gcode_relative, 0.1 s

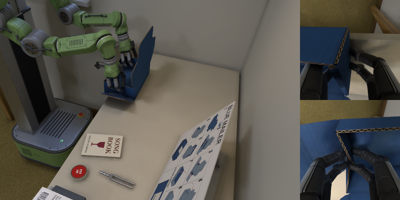R 549 -101 44, 20 6 -98, 0 100 6, 0, tips 18 -7 144, 18 9 143, -18 4 141, -18 -12 147. L 535 126 28, 37 -13 -92, 6 99 -11, 3, tips 18 3 143, 18 -16 142, -18 -15 144, -18 3 143. Base. Camera 922 -951 802, -18 72 -67, 95 30 6

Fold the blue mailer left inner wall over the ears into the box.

T1 G91 G1 X0.9 Y-3.1 Z2.1 A0.1 B2.9 C0.3 S2.0
T1 M100 (thumb) -0.2 -1.6 0.5
T1 M100 (index) 0.0 1.4 0.5
T1 M100 (middle) 0.0 1.6 0.3
T1 M100 (ring) 0.0 -1.0 0.3
T2 G91 G1 X-0.5 Y-1.3 Z-0.7 A0.7 B-0.1 C1.0 S0.0
T2 M100 (ring) 0.0 0.2 1.5
